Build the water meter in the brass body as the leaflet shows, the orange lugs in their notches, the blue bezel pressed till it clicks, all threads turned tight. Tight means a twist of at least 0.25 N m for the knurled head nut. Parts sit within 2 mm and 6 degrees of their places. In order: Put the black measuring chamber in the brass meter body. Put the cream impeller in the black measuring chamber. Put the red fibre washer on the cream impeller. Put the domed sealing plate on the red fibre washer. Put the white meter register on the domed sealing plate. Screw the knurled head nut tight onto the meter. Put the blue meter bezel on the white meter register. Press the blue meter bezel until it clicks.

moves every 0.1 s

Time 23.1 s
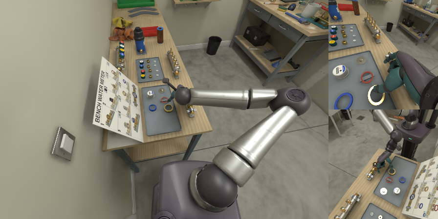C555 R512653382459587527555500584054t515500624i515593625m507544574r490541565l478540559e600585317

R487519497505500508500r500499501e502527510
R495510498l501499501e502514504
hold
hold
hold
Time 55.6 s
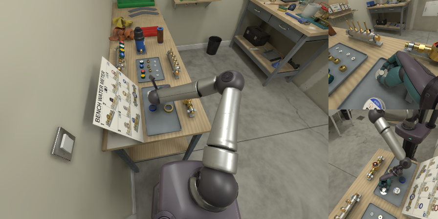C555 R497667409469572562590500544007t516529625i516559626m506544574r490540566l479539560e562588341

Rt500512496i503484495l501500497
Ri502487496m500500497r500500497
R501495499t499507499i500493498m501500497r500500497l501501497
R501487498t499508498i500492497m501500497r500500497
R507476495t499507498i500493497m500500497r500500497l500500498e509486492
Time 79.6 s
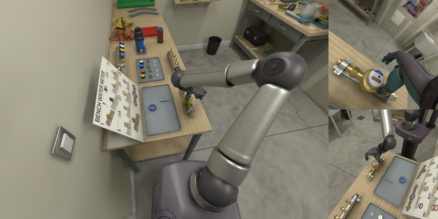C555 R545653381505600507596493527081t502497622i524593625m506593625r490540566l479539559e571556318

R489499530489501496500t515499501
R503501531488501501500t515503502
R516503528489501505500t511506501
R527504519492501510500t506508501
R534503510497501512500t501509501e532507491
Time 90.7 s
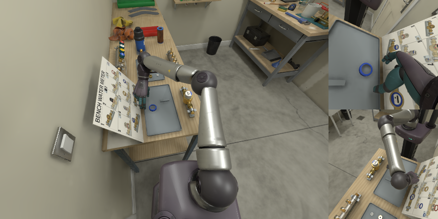C555 R473657374500600498479499402081t514499624i524595625m506595625r490541566l479539559e540592345

hold
hold
hold
R509503498t501505500i500494500m500495500
R517507496
R524513495t500505500i500494500m500495500
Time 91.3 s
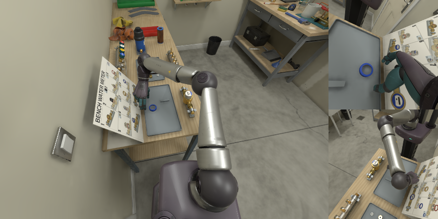C555 R474658374500600498479498402073t515503624i524590625m506591625r490541566l479539559e541593345

R526517494t500505500i500494500m500495500
R522518494t500505500i500494500m500495500
R517518495t500505500i500494500m500495500
R512515496t500504500i500495500m500495500
R508513498t500504500i500495500m500495500
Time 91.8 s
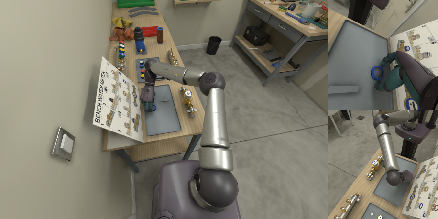C555 R482665372500600498479499402058t515509624i524581625m506584625r490541566l479539559e549594345

R505509498t500504500i500495500m500495500
Rt500504500i500495500m500495500
Rt500504500i500495500m500495500
Rt500505500i500495500m500495500
Ri500496500m500495500
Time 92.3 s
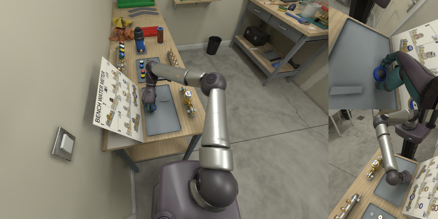C555 R483667372500600499479499402047t515512624i524573625m506576625r490541566l479539559e549594345

Rt500505500i500496500m500495500
Rt501501500i500495500m500495500
Ri500501500m500495500
R501501499t501504500i500499500m500500499
Rt501509499i500498499m500499499r500500498l500500499
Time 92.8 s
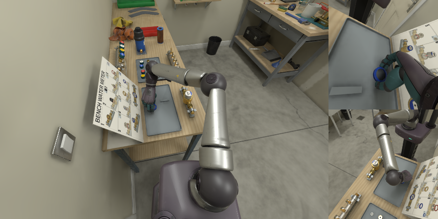C555 R483667372500600499479499402045t515512624i524571625m506571625r490541566l479539559e549594345

Rt501514499i499495499m500497499r500500497l501500497
Rt501514499i499495499m500495499
Rt501514499i499494499m500495499r500500497l501501497
Rm500495499r500500497
R501496498l500500498
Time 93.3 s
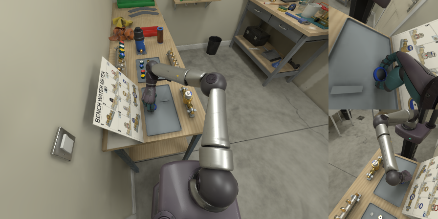C555 R483667372500600499479499402042t514513624i524570625m506571625r490541562l479540556e549594345

R502488498r500500497l500500498
R508476500
R519464503m500494498r500501497l500501498
R532459506
R545459508
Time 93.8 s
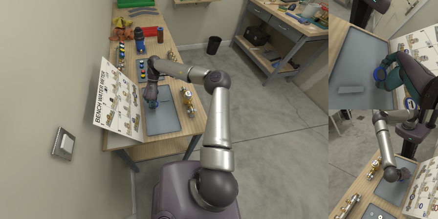C555 R487658373500600499479499402042t515514624i524570625m506571625r490541558l479541553e553590343

R554462510r500501498l500501498
R560465511
R562468511
R563469511
R563472511
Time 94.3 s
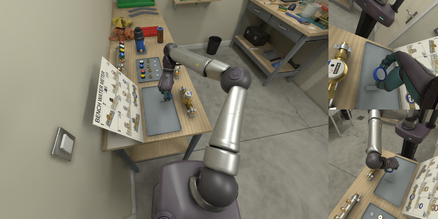C555 R509645377500600499479499402042t515514624i524570625m506571625r490542556l478542551e565582338

R563476512
R556486510
R543498508
R528506504
R514507502
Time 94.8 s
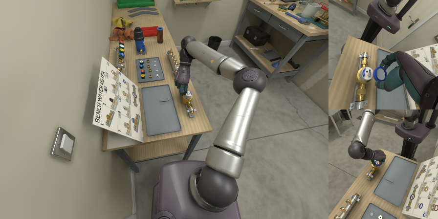C555 R529640381500600499478498402042t515514624i524570625m506571625r490542556l478542551e573580334

hold
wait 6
R500500498
hold
hold
R500499499
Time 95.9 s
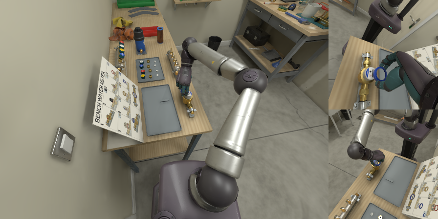C555 R531641381500600498479499402042t515514624i524570625m506571625r490542556l478542551e574581334

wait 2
R510500499
R519501499
R522505499
R516508499
R509511499
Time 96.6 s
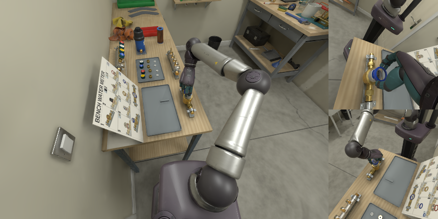C555 R536642381500600498479499402042t515514624i524570625m506571625r490542556l478542551e577581332

R503512499
R501509499
hold
hold
hold
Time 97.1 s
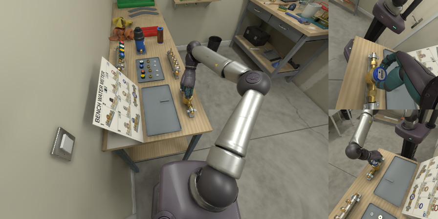C555 R537646381500600498479499402042t515514625i524570625m506571625r490542556l478542551e577582333

hold
Rt500507499i500497499m500497499
R500499500t499500500i500499500m500499500
R501499501t500498500i500502500m500502500
Rt500496500i500504500m500504500
R501499502i500504500m500504500
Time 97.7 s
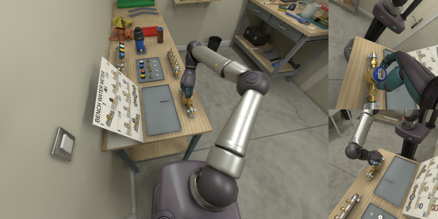C555 R537646382500600498479498402048t514511624i524574625m506574625r490542556l478542551e577582333

Rt500499500
R500499501t500502500i500504500m500504500r500499501l500499501
R500498501
R500496500t500502500r500499502l500499501
R500493500t500502500r500499504l500500502
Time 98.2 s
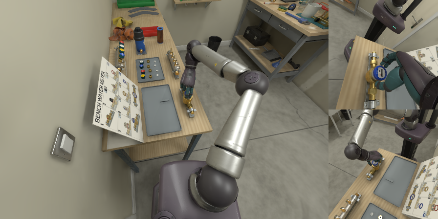C555 R537645383500600498479498402052t515512624i524578625m506579625r490541558l478541552e577583333

R501490499t500502500l501499505
R501488499r500500506l501499504
hold
R500494499t500501500l500500502
Rr500500502
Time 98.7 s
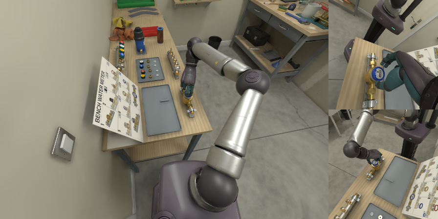C555 R537642383500600498479499402050t515514625i524578625m506579625r491540564l479540557e576581333

Rl500500502
hold
Rl500500501
Rt500512500i500488500m500488500l500499501
R501498499
Rt500501500i499499500m500499500
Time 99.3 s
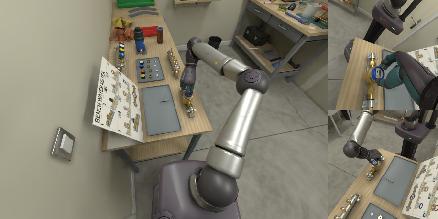C555 R537642383500600498479499402030t515524625i524568625m506569625r491540566l478539559e576581333

R501499499t501515496i499493498m500493497r499500499l501500499
R500500499t500504500i500498500m500498500r499500501l501500500
R500501499t501514497i499492499m499492498r500500499l500500499
R500502499t503526490i498485496m499486495r500500497l500501498
R500502499t500496501i500501501m500501501r500500501l500500501
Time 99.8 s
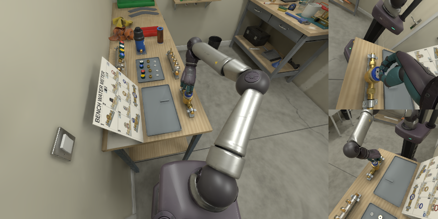C555 R537642383500600498479499402000t517545619i522557623m506558621r490540564l478539558e576581333

R500503499r500500502
R500505499i501509502
R500507499
R501510499
R501511499
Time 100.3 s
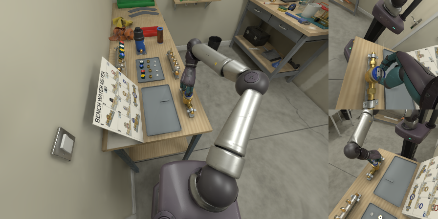C555 R537644383500600498479498402024t515527624i523566625m506566625r490540566l479539560e576582333

R501515499
R501517499m500502501
R501519500i501502501
R501520500
Ri501503502
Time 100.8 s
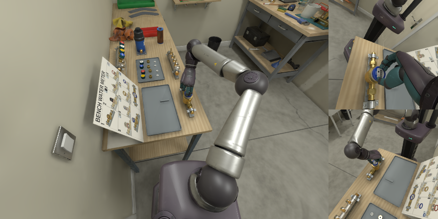C555 R537644384500600499478499402025t515525624i523565624m506565624r490540566l479539560e576583335

R501515500
R501506501t501507499i500501501m500500501r500500499l500500499
R501501501t501508498m500499500r500500497l501500497
Ri500501500
R501501499i500499500r500500497l501500497
Rr500500497
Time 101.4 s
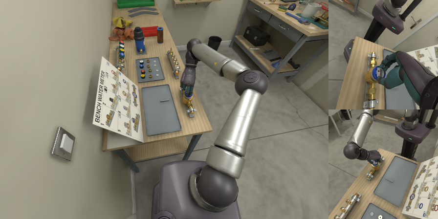C555 R537644383500600498478498402023t515528624i523567625m506564624r490540563l479539557e576582333

Rl500501498
Rr500501498
R501499498i500499500
R501489496t500498501i500505501m500507501r500501500l500500501
R501478493t500484502i500517501m500519502r500500502l500499502
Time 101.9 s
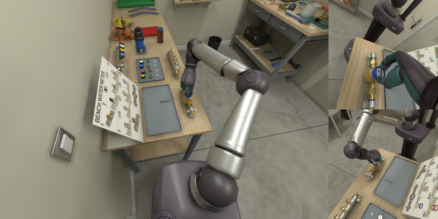C555 R537643382500600498479498402026t515528624i523569626m506568625r490541561l479540555e576582333

R500466485t500474501i500524500m500526501r500499505l500499504
R500460477t500477500i500519500m500520500l500500504
R500460468i500510499r500500502l500500502
R501462463r500500501
R501469462
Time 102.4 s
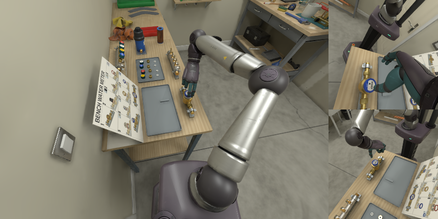C555 R537628373500600499479499402075t515502625i524592625m506592626r490540565l478539559e580572325

R501475466
R501484476
hold
hold
hold
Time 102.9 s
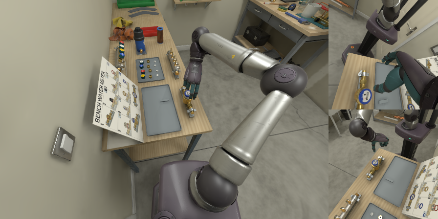C555 R537623365500600499479499402076t515501625i524592625m506592626r490540566l478539559e583565319

hold
hold
hold
hold
hold
